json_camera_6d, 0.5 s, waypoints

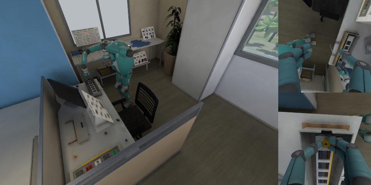R -764 -189 1770, 2 74 67, 79 -42 45, 13, tips 0 -15 145, 12 16 146, -12 15 146. L -387 -349 1464, 2 76 65, -75 45 -49, 73, tips 0 46 145, 12 -44 147, -12 -44 147. Base. Camera 1815, -3 -75 -66
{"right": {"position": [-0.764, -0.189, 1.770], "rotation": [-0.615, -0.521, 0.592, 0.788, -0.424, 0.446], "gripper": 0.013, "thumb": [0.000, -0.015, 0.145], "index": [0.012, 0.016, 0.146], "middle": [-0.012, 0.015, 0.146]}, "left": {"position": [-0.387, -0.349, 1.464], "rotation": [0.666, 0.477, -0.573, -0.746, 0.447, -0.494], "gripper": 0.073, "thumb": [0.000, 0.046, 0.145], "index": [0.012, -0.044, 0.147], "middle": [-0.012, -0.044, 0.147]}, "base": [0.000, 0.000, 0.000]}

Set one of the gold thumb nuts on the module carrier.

{"right": {"position": [-0.764, -0.190, 1.771], "rotation": [0.238, -0.650, 0.722, 0.971, 0.140, -0.194], "gripper": 0.000, "thumb": [0.000, -0.001, 0.139], "index": [0.012, 0.003, 0.141], "middle": [-0.012, 0.006, 0.142]}, "left": {"position": [-0.387, -0.349, 1.465], "rotation": [0.666, 0.475, -0.575, -0.746, 0.447, -0.494], "gripper": 0.074, "thumb": [0.000, 0.046, 0.146], "index": [0.012, -0.044, 0.147], "middle": [-0.012, -0.044, 0.147]}, "base": [0.000, -0.001, 0.000]}
